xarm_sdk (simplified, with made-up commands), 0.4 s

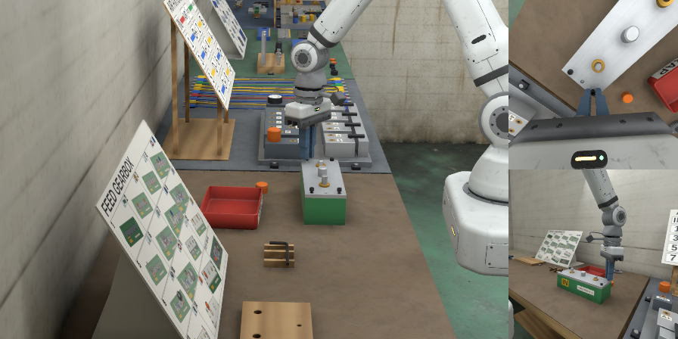R 469 -171 85, 0 0 -100, 59 81 0, 8. Base. Camera 408 1660 672, 9 -94 -33, -99 -10 1
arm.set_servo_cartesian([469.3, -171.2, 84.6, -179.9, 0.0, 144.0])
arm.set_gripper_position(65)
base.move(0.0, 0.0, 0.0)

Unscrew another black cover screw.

arm.set_servo_cartesian([469.3, -170.9, 83.6, -179.8, 0.0, 143.9])
arm.set_gripper_position(173)
base.move(-0.2, 0.0, 0.0)
